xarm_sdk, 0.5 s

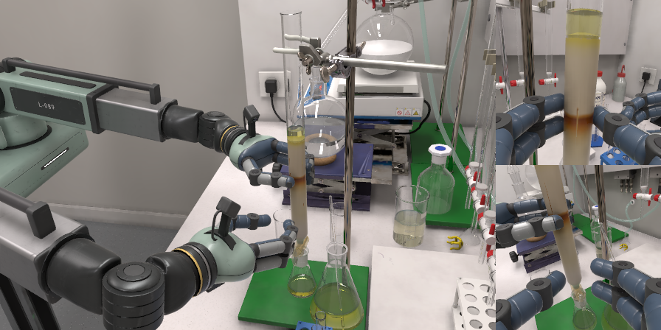R 762 -143 210, 40 89 -24, 89 -43 -11, 22, tips 0 -20 146, 12 19 147, -12 19 147. L 781 -54 245, 77 -64 0, -64 -77 0, 21, tips 0 19 145, 12 -19 146, -12 -19 146. Camera 899 -654 607, -27 83 -48, 96 26 -9
right.set_servo_cartesian([762.0, -143.3, 210.1, -154.8, -74.4, 39.9])
right.set_gripper_position(150)
right.move_thumb(0.0, -20.2, 145.5)
right.move_index(11.5, 19.1, 146.5)
right.move_middle(-11.5, 19.1, 146.9)
left.set_servo_cartesian([780.8, -54.2, 244.9, 43.6, -90.0, 96.6])
left.set_gripper_position(140)
left.move_thumb(0.0, 19.3, 145.2)
left.move_index(11.5, -18.6, 146.3)
left.move_middle(-11.5, -18.5, 146.3)

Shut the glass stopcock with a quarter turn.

right.set_servo_cartesian([761.0, -123.4, 131.7, -228.7, -61.7, 120.4])
right.move_thumb(0.0, -19.8, 146.0)
right.move_index(11.5, 19.2, 146.4)
right.move_middle(-11.5, 18.9, 147.3)
left.set_servo_cartesian([780.8, -54.3, 244.9, 51.2, -90.0, 89.0])
left.set_gripper_position(42)
left.move_thumb(0.0, 9.0, 141.8)
left.move_index(11.5, -10.4, 144.0)
left.move_middle(-11.5, -10.2, 143.9)
